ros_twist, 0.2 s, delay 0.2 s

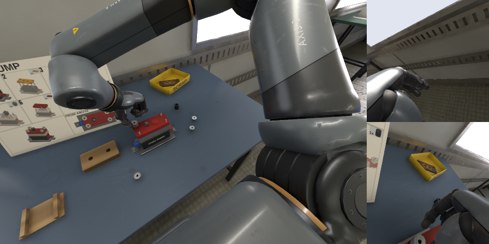R 469 -64 952, 0 1 -100, 60 -80 -1, 16, tips 17 24 123, 25 69 125, 6 44 75, -13 40 67. L 312 567 1011, 0 1 -100, -70 -71 -1, 96, tips 17 13 122, 29 -106 123, 6 -107 125, -18 -107 121. Base. Camera 117 -40 1285, 57 -35 -74, -52 -85 0

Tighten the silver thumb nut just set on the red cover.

right_twist: {linear: {x: 0.006, y: -0.002, z: -0.014}, angular: {x: 0.04, y: 0.01, z: 2.14}}
right_gripper: {position: 0.016}
right_thumb: {thumb_x: 0.000, thumb_y: 0.000, thumb_z: 0.000}
right_index: {index_x: 0.000, index_y: 0.000, index_z: 0.000}
right_middle: {middle_x: 0.000, middle_y: 0.000, middle_z: 0.000}
right_ring: {ring_x: 0.000, ring_y: 0.000, ring_z: 0.000}
left_twist: {linear: {x: 0.000, y: 0.000, z: 0.000}, angular: {x: 0.00, y: 0.00, z: 0.00}}
left_gripper: {position: 0.096}
left_thumb: {thumb_x: 0.000, thumb_y: 0.000, thumb_z: 0.000}
left_index: {index_x: 0.000, index_y: 0.000, index_z: 0.000}
left_middle: {middle_x: 0.000, middle_y: 0.000, middle_z: 0.000}
left_ring: {ring_x: 0.000, ring_y: 0.000, ring_z: 0.000}
cmd_vel: {linear: {x: 0.000, y: 0.000}, angular: {z: 0.00}}
